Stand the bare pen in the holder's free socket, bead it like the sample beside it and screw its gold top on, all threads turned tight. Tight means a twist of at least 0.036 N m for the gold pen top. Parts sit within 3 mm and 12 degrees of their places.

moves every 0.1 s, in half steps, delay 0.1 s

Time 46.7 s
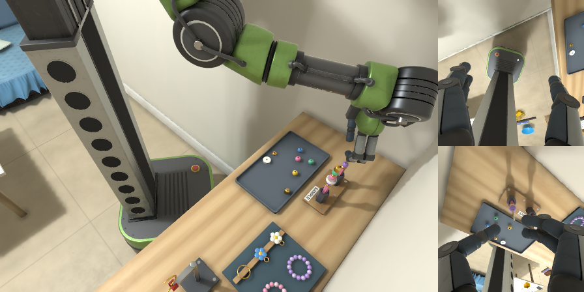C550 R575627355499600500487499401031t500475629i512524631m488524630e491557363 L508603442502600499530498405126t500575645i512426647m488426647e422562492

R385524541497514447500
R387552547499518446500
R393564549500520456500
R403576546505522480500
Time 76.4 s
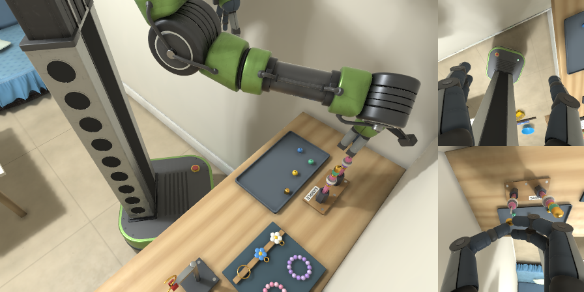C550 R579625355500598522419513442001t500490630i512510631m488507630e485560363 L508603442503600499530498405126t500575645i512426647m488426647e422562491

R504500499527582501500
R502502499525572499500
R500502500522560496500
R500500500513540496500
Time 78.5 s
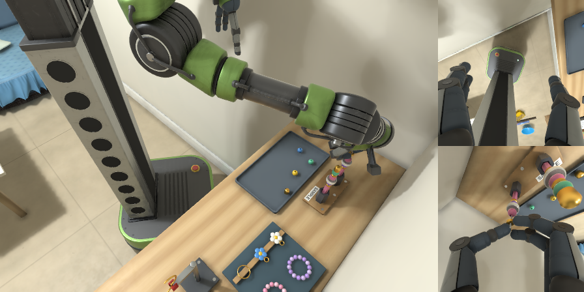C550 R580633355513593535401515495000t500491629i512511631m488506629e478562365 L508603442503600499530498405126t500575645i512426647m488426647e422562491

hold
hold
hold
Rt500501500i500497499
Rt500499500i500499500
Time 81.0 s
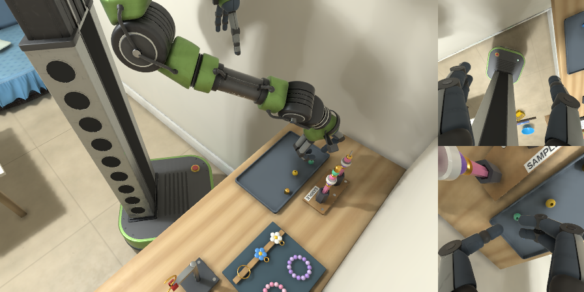C550 R568657371509600501403509476022t500480629i512519631m488519630e469564373 L508603442502600499530498405126t500575645i512426647m488426647e422562491

R492510502501498510500
hold
hold
hold
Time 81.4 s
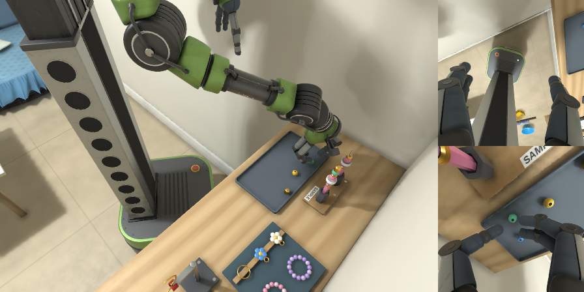C550 R567658371505600501403505475022t500480629i512519631m488519630e471563372 L507603442503600499530498405126t500575645i512426647m488426647e422562491

R500512500
R499524498
R499532498
R499532498
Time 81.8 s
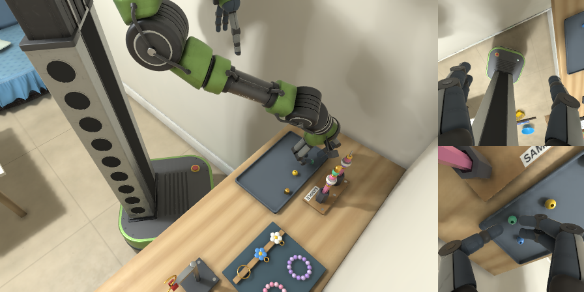C550 R568661371504600501403505475022t500480629i512519631m488519630e474563372 L508603442502600499530498405126t500575645i512426647m488426647e422562491

R498524501
R498518501
hold
hold
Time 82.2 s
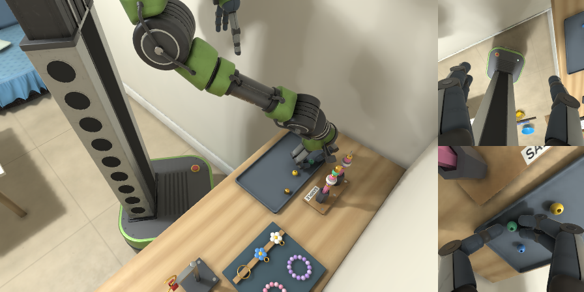C550 R568665371504600501403505475022t500480629i512519631m488519630e476563372 L508603442503600499530498405126t500575645i512426647m488426647e422562491

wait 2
Rt500504500i500495500m500496500
hold
Rt500504500i500495500m500496500
Rt500504500i500495500m500496500
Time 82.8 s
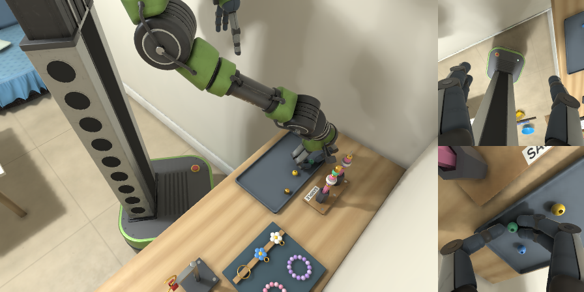C550 R568665371505600501403505475016t500483629i512515631m488516630e476563372 L508603442503600499530498405126t500575645i512426647m488426647e422562491

Rt500504500i500495500m500496500
Rt500504501i500495500m500496501
Rt500504501i500495500m500496501
Rt500499500i500498500m500500501
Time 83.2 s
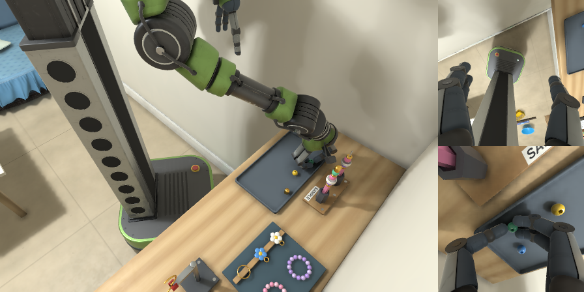C550 R568665371505600501403505475007t500487630i512510631m488512631e476563372 L508603442503600499530498405126t500575645i512426647m488426647e422562491

Rt500501499i500499499m500499499
Rt500503497i500499498m500498498
R498498501t500504498i500498499
R498492501
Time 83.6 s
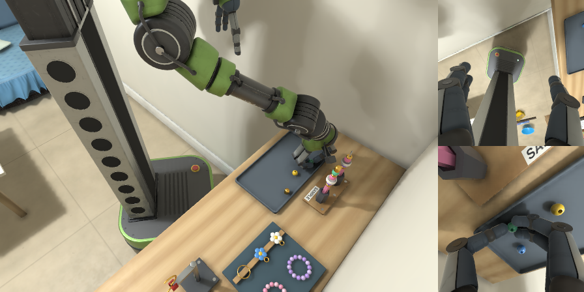C550 R568665371504600501403505475006t500488629i512510630m488511630e476563372 L508603442503600499530498405126t500575645i512426647m488426647e422562491

R498478499m500498499
R499460498499500496500i500498499
R504434491499500484500
R510408478496502464500
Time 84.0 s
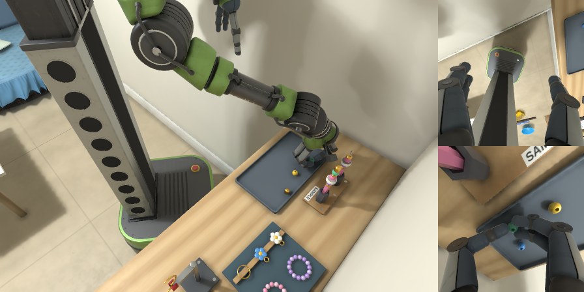C550 R568661371506600501403506475005t500488629i512510631m488511630e471563372 L508603442502600499530498405126t500575645i512426647m488426647e422562491

R519388463494502452500
R526378453493502454500
R535376448496502478500
R544382444501502512500
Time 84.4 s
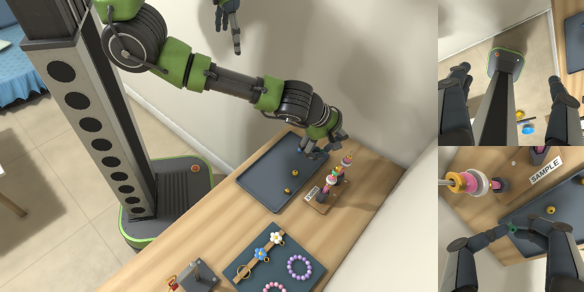C550 R572642365530595498407528476005t500488629i512510631m488511630e459565373 L507603442503600499530498405126t500575645i512426647m488426647e422562491

R545398446505502538500
R536422452506502548500
R524448466504502543500
R509472481501502527500
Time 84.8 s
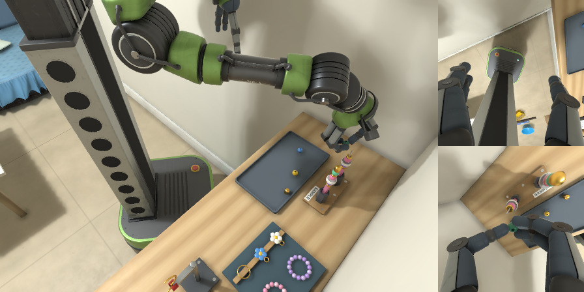C550 R579626356511599500403511477005t500488629i512510631m488511630e474563370 L508603442502600499530498405126t500575645i512426647m488426647e422562491

hold
hold
R496496501
hold
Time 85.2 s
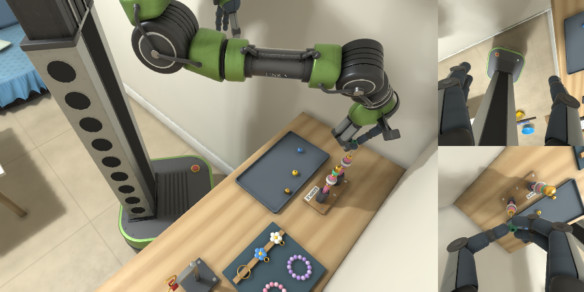C550 R579624354503600501403503478005t500488629i512510631m488511630e477562369 L507603442503600499530498405126t500575645i512426647m488426647e422562492

R500502500
R503510497502500501500
R504518493
R502520493502500501500
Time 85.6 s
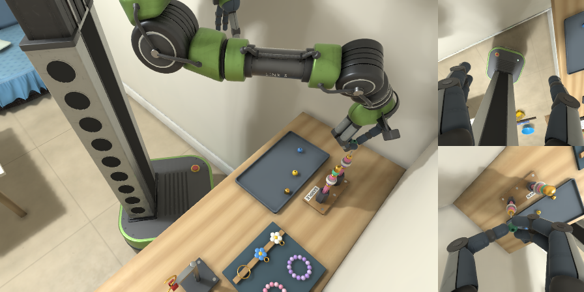C550 R580625354502600501403502477005t500488629i512510631m488511630e478562369 L508603442502600499530498405126t500575645i512426647m488426647e422562491

R499516496
R500512500
R498510501
R498510501
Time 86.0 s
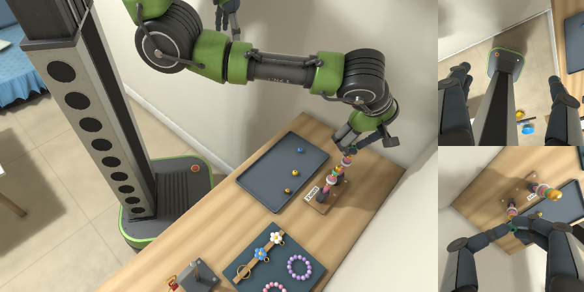C550 R580628353502600502403502478005t500488629i512510631m488511630e479562368 L508603442503600499530498405126t500575645i512426647m488426647e422562491

R498512501
R501520502
R501526504
R501522504
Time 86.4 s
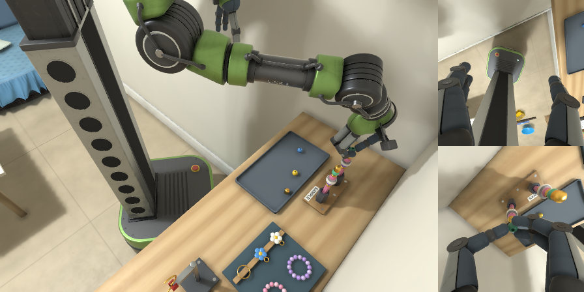C550 R581631353502600502403502477005t500488629i512510631m488511630e480562368 L508603442503600499530498405126t500575645i512426647m488426647e422562491

R499512502t500501500i500497498
hold
hold
hold
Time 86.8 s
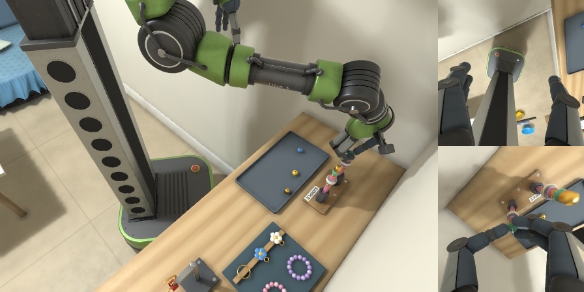C550 R581633354502600502403502478005t500488629i512509630m488511630e480562368 L508603442503600499530498405126t500575645i512426647m488426647e422562491

Ri500499500m500499500
R498500501t500500499i500500501m500501500
Rt500498500i500502500m500502500
Rt500497500i500503500m500503500
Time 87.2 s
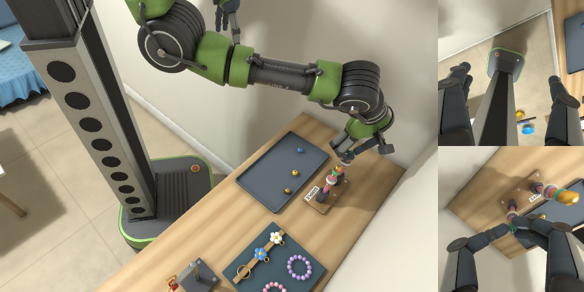C550 R581633354502600502403502478006t500487629i512510631m488512631e480562368 L508603442503600499530498405126t500575645i512426647m488426647e422562491

Rt500496500i500504499m500504500
Rt500494500i500507500m500506500
Ri500506500m500504500
hold
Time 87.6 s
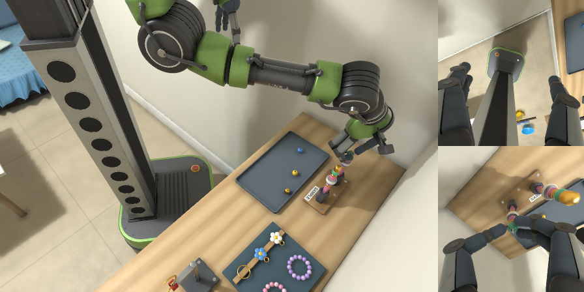C550 R581634354502600502403502477017t500482629i512515630m488517631e480562368 L508603442503600499530498405126t500575645i512426647m488426647e422562491

Ri500502500
hold
R496486501i500501500
R497464503
R485454519498500494500
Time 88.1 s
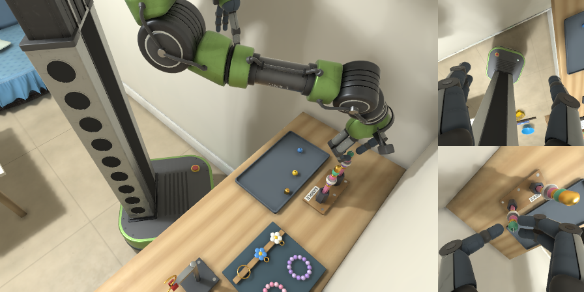C550 R581632354502600502403502477021t500480629i512518631m488518631e479562368 L508603442503600499530498405126t500575645i512426647m488426647e422562491

R461460546497498482500
R434492546493494467500
R411528517489490453500
R401558481487488454500
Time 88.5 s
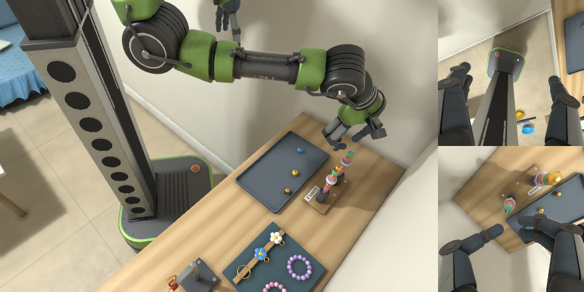C550 R574628360514599499404513475021t500480629i512518631m488518631e462565373 L508603442502600499530498405126t500575645i512426647m488426647e422562491

R398580456487488470500
R402594447491490496500
R410604449499490525500
R421602456504490543500
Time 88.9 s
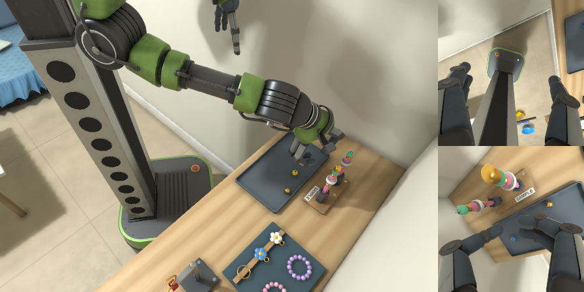C550 R557642353528596495409525467021t500480629i512519631m488518631e449564376 L507603442503600499530498405126t500575645i512426647m488426647e422562491

R436588464507490548500
R452566472506492542500
R472536483
R486512494501498512500
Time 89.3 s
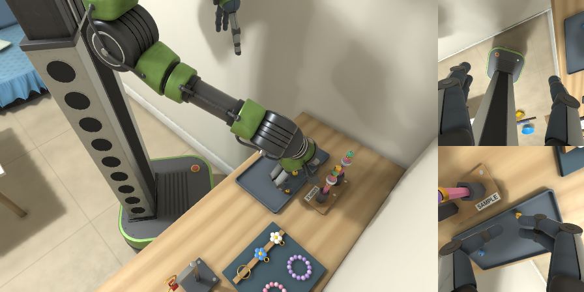C550 R547657347503600500407503462021t500480629i512519631m488518631e458565373 L508603442502600499530498405126t500575645i512426647m488426647e422562491

hold
hold
hold
R500514500
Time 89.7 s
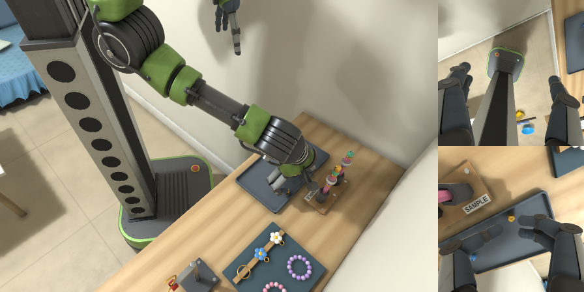C550 R545657347500600500408500462021t500480629i512519631m488518631e459565373 L507603442503600499530498405126t500575645i512426647m488426647e422562491

R502528499
R500536500
R501532502
R498524501
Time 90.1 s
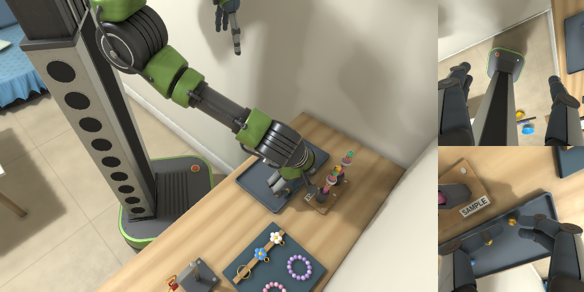C550 R546662346500600500408500462021t500480629i512519631m488518631e461565371 L508603442503600499530498405126t500575645i512426647m488426647e422562491

R498516501
R498510501
hold
hold
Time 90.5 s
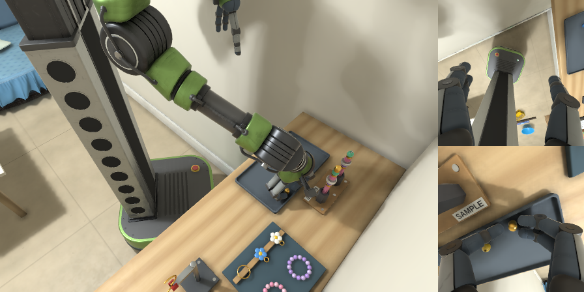C550 R546665347500600500408500462021t500481629i512519631m488518631e463564371 L508603442503600499530498405126t500575645i512426647m488426647e422562491

hold
Rt500503501i500496500m500496500
Rt500504501i500495500m500495500
Rt500504500i500495500m500495500
Rt500505500i500495500m500495500
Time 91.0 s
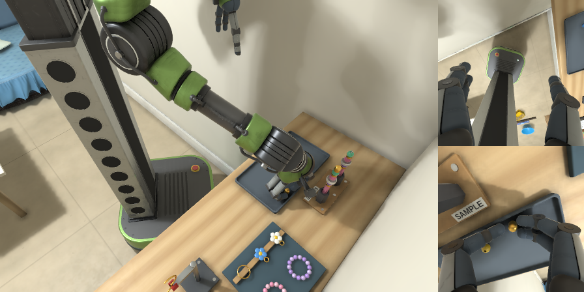C550 R546665347500600500408500462014t500484630i512515631m488515631e463564371 L508603442503600499530498405126t500575645i512426647m488426647e422562491

Rt500505500i500495500m500495500
Rt500505500i500495500m500495500
Rt500501500i500495500m500495500
Rt500501499i500499499m500499499
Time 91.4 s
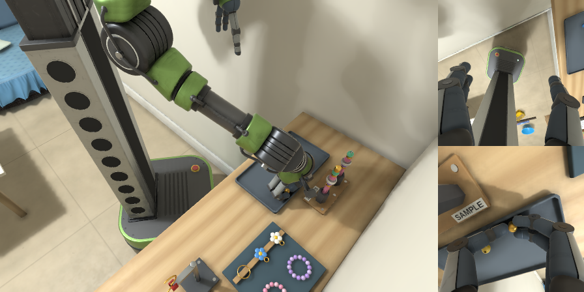C550 R546665346500600500407500462005t500488630i512510631m488510631e463564371 L508603442503600499530498405126t500575645i512426647m488426647e422562491

Rt500504497i500498498m500498498
Rt500506496i500497497m500497497
R498498501
R498494501m500496498
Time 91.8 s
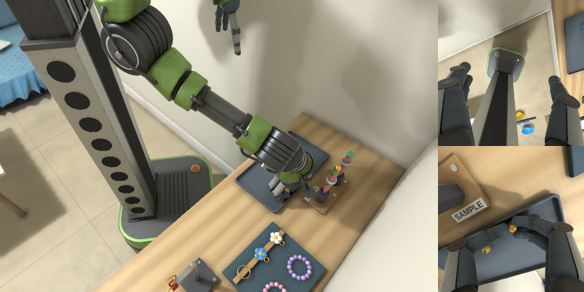C550 R546665347500600500408500462003t500489629i512510630m488509630e463564371 L508603442503600499530498405126t500575645i512426647m488426647e422562491

R498486501
R498468501
R496446501
R498412501499498498500
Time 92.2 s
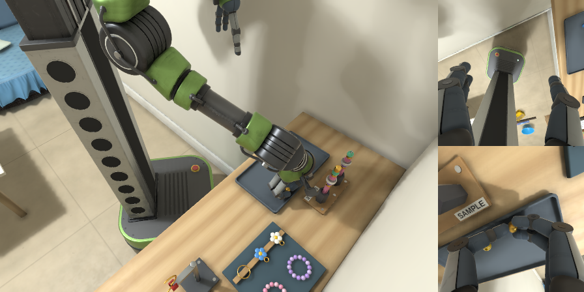C550 R546662346500600500408500462003t500489628i512510630m488509630e460565372 L508603442502600499530498405126t500575645i512426647m488426647e422562491

R500388500499490498500
R503394503498464494500
R509418504495438491500
R514444504492418486500
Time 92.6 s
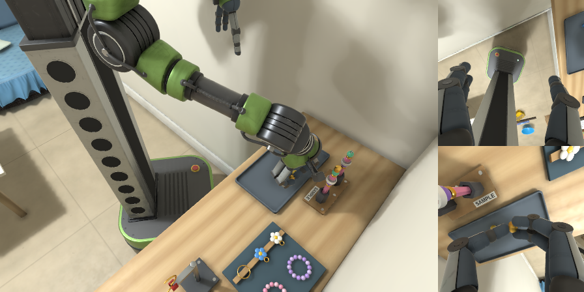C550 R546645347502600499413501451003t500489628i512510630m488509630e455565374 L507603442503600499530498405126t500575645i512426647m488426647e422562491

R518460505491410484500
R518468505489406484500
R518470505486406487500
R518470505482406488500
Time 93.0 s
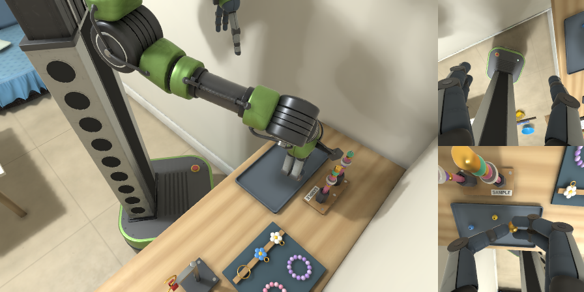C550 R550638347512599497450503413003t500489628i512510630m488509630e460565372 L508603442503600499530498405126t500575645i512426647m488426647e422562491

R516470506480408489500
R517470508480408487500
R516470506478410488500
R516470506474410491500
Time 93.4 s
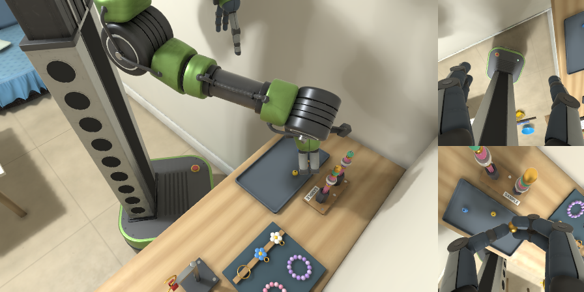C550 R553633348522597494504493400003t500489628i512510630m488509630e465564370 L508603442503600499530498405126t500575645i512426647m488426647e422562491

R516470506473410491500
R516474506471410494500
R518476505470410496500
R519480507468412497500
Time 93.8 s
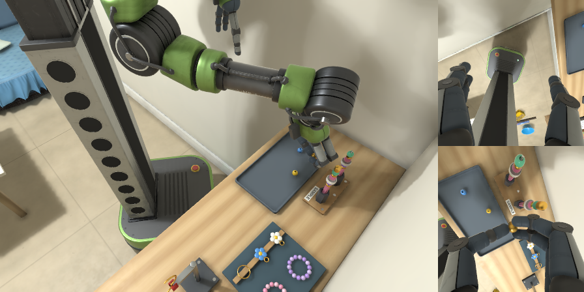C550 R557628349531595493553476419003t500489628i512510630m488509630e469564369 L508603442503600499530498405126t500575645i512426647m488426647e422562491

R519484507466412497500
R517486508464412498500
R516486506465410500500
R516486506466410504500
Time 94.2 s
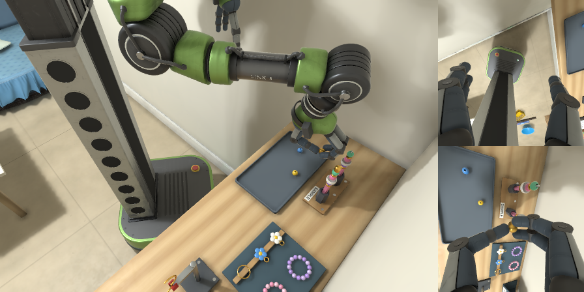C550 R560626350537593492585463463003t500489628i512510630m488509630e471563370 L508603442503600499530498405126t500575645i512426647m488426647e422562491

R518486505467410509500
R521486507466412514500
R521486507467412516500
R519488507466412514500
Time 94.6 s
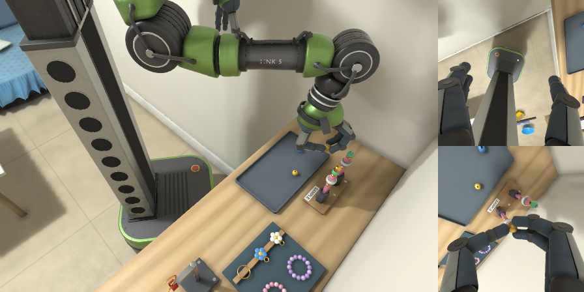C550 R564623351536593493592466520003t500489628i512510630m488509630e475563371 L508603442503600499530498405126t500575645i512426647m488426647e422562491

R518488505467412509500
R518488505469412509500
R516490506470412511500
R518494505473410514500
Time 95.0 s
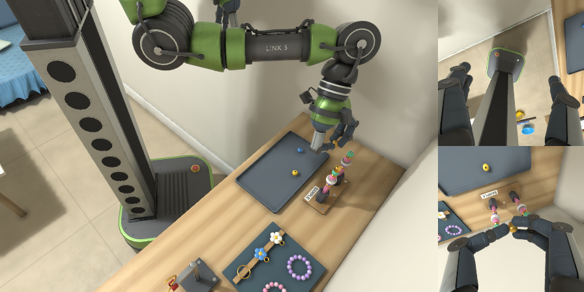C550 R568622352533594494569480569003t500489628i512510630m488509630e475563373 L508603442503600499530498405126t500575645i512426647m488426647e422562491

R518498505474410518500
R520500505476410519500
R520502505479410523500
R518504505484410523500
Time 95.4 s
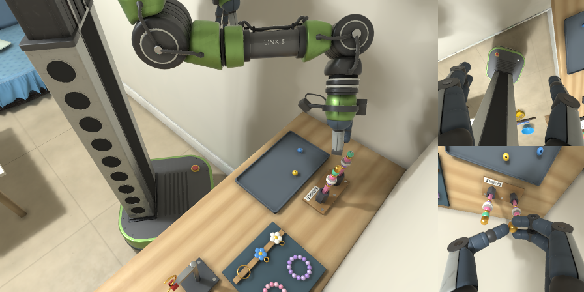C550 R571622353526597496524498597003t500489628i512510630m488509630e475563373 L508603442503600499530498405126t500575645i512426647m488426647e422562491

R518504505486410523500
R518504503490410522500
R520504503491408521500
R520504503495408520500
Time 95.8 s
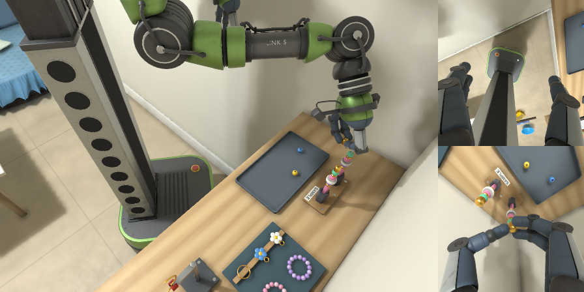C550 R574623353513599499470505595003t500489628i512510630m488509630e476563373 L508603442503600499530498405126t500575645i512426647m488426647e422562491

R520504505497408520500
R520504503501408518500t500504499i500496498
R520504503503410518500
R517502501504420515500
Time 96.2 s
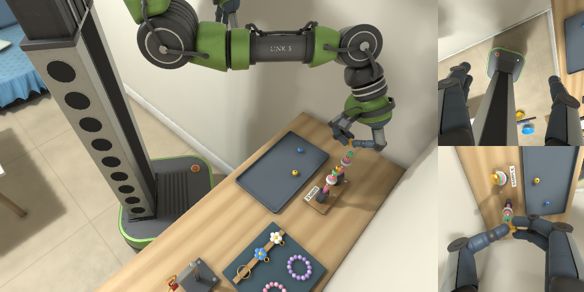C550 R578624354500600502424499565003t500489629i512510630m488509630e479562372 L508603442503600499530498405126t500575645i512426647m488426647e422562491

R513500501505436511500
R506500500504460507500
hold
hold
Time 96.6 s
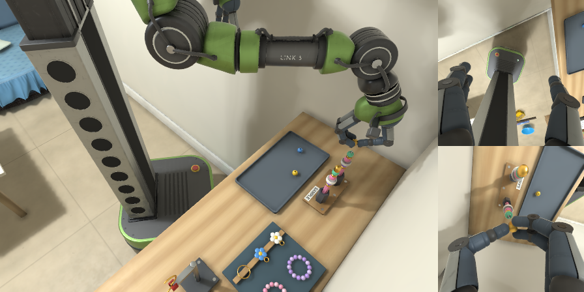C550 R580624354492600503407492535003t500489629i512510630m488509630e483561370 L508603442503600499530498405126t500575645i512426647m488426647e422562491

hold
hold
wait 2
R498502499499500498500
R499504496501500496500
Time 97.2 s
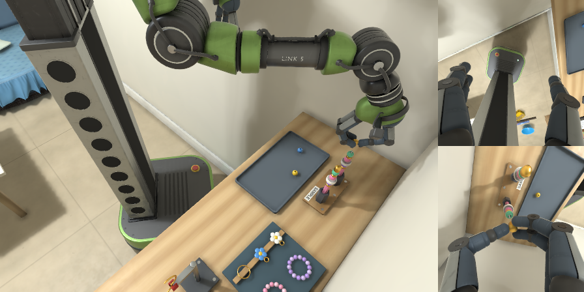C550 R580624354492600503406492534003t500489629i512510630m488509630e483561370 L508603442503600499530498405126t500575645i512426647m488426647e422562491

R498508494502500493500
R498508492502500493500
R498510492502500493500
R498508494
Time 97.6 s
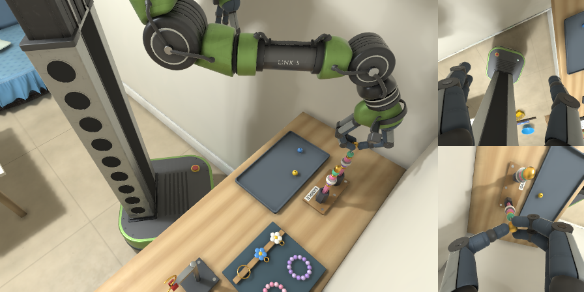C550 R580626353496600504406495534003t500489629i512510630m488509630e481561370 L508603442503600499530498405126t500575645i512426647m488426647e422562491

R499508496
R498508499
R498508501
R498508501
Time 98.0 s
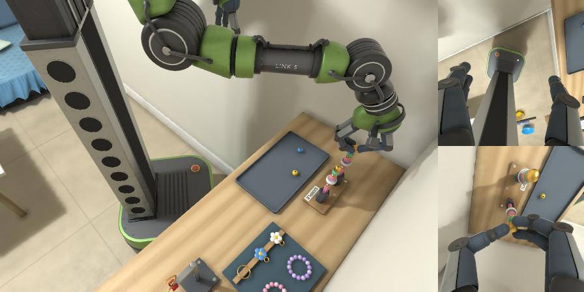C550 R580628353497600505406495534003t500489629i512510630m488509630e481561370 L508603442503600499530498405126t500575645i512426647m488426647e422562491

R498506501
R498504501
R498504501
R498504501
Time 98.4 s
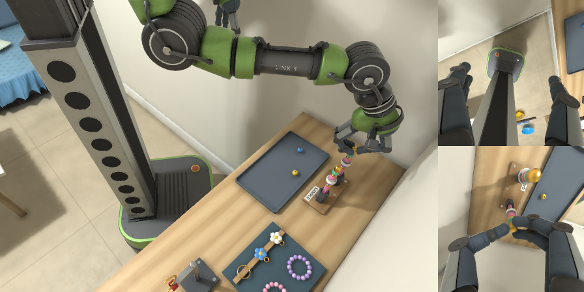C550 R580629353497600505406495534003t500489629i512510630m488509630e481561370 L508603442503600499530498405126t500575645i512426647m488426647e422562491

hold
R498502501
hold
hold
R499500504501524502500
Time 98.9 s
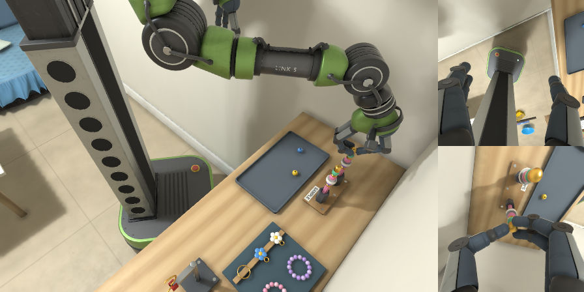C550 R581630353497600505406496534003t500489629i512510630m488509630e481561370 L508603442503600499530498405126t500575645i512426647m488426647e422562491

R500500506502550506500
R497500505505588511500
R496502501510618514500
R498502499512636513500
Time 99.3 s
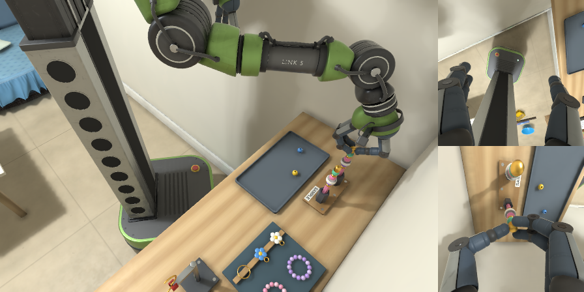C550 R580630354494599510430489570002t500490629i512510630m488509630e486560370 L508603442503600499530498405126t500575645i512426647m488426647e422562491

R498500499513644511500
R495500497515646508500
R493500498516648506500
R494500500513648502500
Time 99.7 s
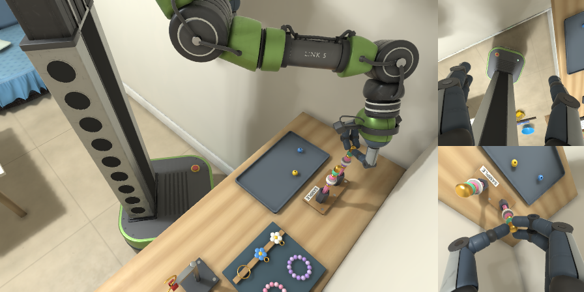C550 R580630354503598521508479597002t500490628i512510630m488509630e495556369 L508603442503600499530498405126t500575645i512426647m488426647e422562491

R494500502508648500500
R495500504504646501500
R495500504502646501500
R497500503502646501500
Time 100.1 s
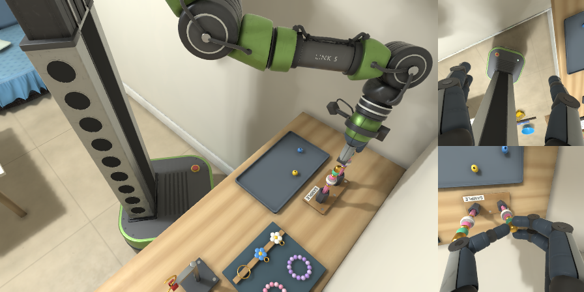C550 R580630354521597514580475555002t500490628i512510630m488509630e499555368 L508603442503600499530498405126t500575645i512426647m488426647e422562491

R497500503502646501500
R497500503501646502500
R497500505500646500500
R499500504502648499500
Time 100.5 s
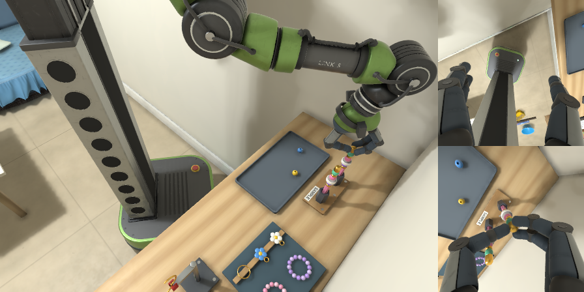C550 R580630354524597493594475474002t500490628i512510630m488509630e500554367 L508603442503600499530498405126t500575645i512426647m488426647e422562491

R499500504502648499500
R501500504502648499500
R501500504502648499500
R501500504501646498500
